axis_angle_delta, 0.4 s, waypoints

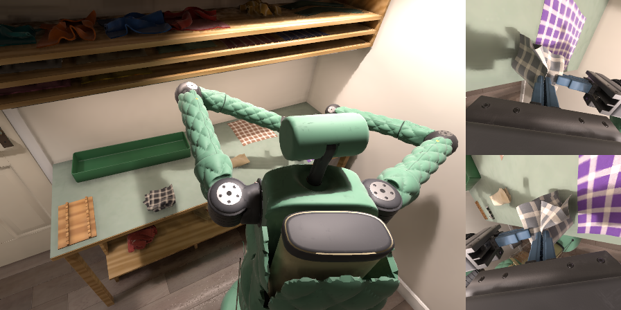R 710 -232 136, -27 61 -74, 30 -68 -67, 2. L 688 -178 136, 27 -61 -75, 30 -68 67, 2. Base. Camera -417 267 1045, 73 -5 -68, -3 -100 4

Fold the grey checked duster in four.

right position: -0.5 1.1 -0.5; gripper: 0.4
left position: -0.5 1.0 -0.6; gripper: 0.5
base: 0.0 0.0 -0.1
